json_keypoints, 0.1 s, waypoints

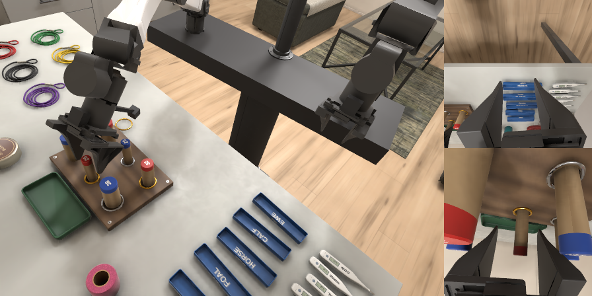R 664 -104 59, 68 5 -74, -8 100 0, 59. L 316 291 162, 23 -2 -97, 4 100 -1, 48. Camera 853 284 574, -60 -28 -75, -56 81 14
{"right": {"points": [583.4, -109.8, 147.1, 667.6, -143.5, 59.0, 661.4, -64.3, 58.6]}, "left": {"points": [287.8, 293.3, 278.8, 317.1, 324.9, 161.8, 314.1, 257.4, 162.3]}}

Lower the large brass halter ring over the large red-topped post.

{"right": {"points": [559.6, -115.6, 225.8, 645.1, -146.7, 138.1, 638.7, -67.8, 139.7]}, "left": {"points": [287.1, 292.4, 278.8, 317.8, 324.7, 162.3, 314.9, 257.1, 162.5]}}
